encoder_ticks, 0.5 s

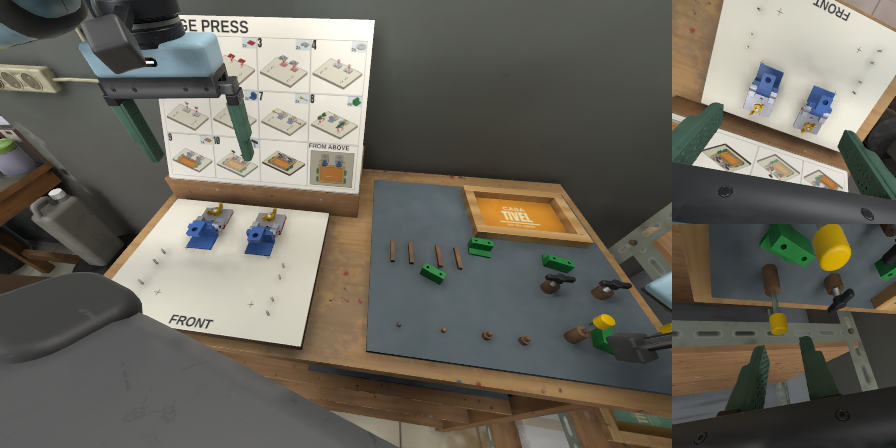R joints 134 58 -105 134 -126 105 -63, 482 -334 110, 50 -50 -71, 70 71 0, 30. L joints 153 63 -93 116 -64 107 -99, 399 308 242, -1 0 -100, -42 91 0, 110. Torso joints 371. Base. Head 23 48. Camera 199 31 421, 62 26 -74, 39 -92 0
3572,2705,854,3570,614,3240,1329,30,3793,2767,985,3373,1325,3265,926,110,371,0,0,2048,2309,2594

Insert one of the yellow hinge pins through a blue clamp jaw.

3541,2703,837,3570,578,3227,1347,30,3793,2767,985,3373,1325,3264,926,110,371,0,0,2048,2308,2594
